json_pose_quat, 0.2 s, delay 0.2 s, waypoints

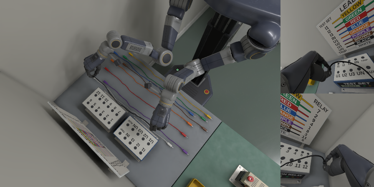R 658 -321 208, 31 -6 -95, 90 -30 31, 0, tips 15 36 124, 16 57 126, 6 45 62, -10 43 55, -22 42 51. L 649 99 207, 36 8 -93, -86 -35 -37, 0, tips 14 -37 124, 16 -58 126, 7 -45 63, -10 -42 56, -22 -42 51. Base. Camera 765 182 1082, -22 -26 -94, -68 73 -5
{"right": {"position": [0.658, -0.321, 0.208], "rotation": [0.115, 0.799, 0.579, 0.109], "gripper": 0.000, "thumb": [0.015, 0.036, 0.124], "index": [0.016, 0.057, 0.126], "middle": [0.006, 0.045, 0.062], "ring": [-0.010, 0.043, 0.055], "little": [-0.022, 0.042, 0.051]}, "left": {"position": [0.649, 0.099, 0.207], "rotation": [0.138, -0.812, 0.552, -0.129], "gripper": 0.000, "thumb": [0.014, -0.037, 0.124], "index": [0.016, -0.058, 0.126], "middle": [0.007, -0.045, 0.063], "ring": [-0.010, -0.042, 0.056], "little": [-0.022, -0.042, 0.051]}, "base": [0.000, 0.000, 0.000]}

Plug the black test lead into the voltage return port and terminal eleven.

{"right": {"position": [0.682, -0.300, 0.212], "rotation": [-0.007, 0.810, 0.555, 0.189], "thumb": [0.018, 0.051, 0.119], "index": [0.019, 0.041, 0.120], "middle": [0.006, 0.044, 0.063], "ring": [-0.011, 0.044, 0.055]}, "left": {"position": [0.675, 0.069, 0.212], "rotation": [0.014, -0.826, 0.524, -0.207], "thumb": [0.017, -0.054, 0.118], "index": [0.019, -0.040, 0.119], "ring": [-0.011, -0.042, 0.056], "little": [-0.021, -0.041, 0.052]}}
